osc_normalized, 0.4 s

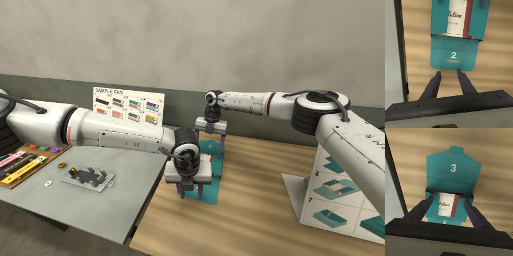R 546 -182 45, -21 12 -97, -51 -86 0, 100. L 376 -67 39, 3 -6 -100, -28 -96 5, 50. Base. Camera 155 -19 501, 78 -18 -59, -22 -97 0

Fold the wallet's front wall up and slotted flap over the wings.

[0.000, 0.000, 0.000, 0.000, 0.000, 0.000, -0.56, -0.092, -0.001, -0.107, 0.105, 0.044, -0.357, 0.22, 0.000, 0.000, 0.000]
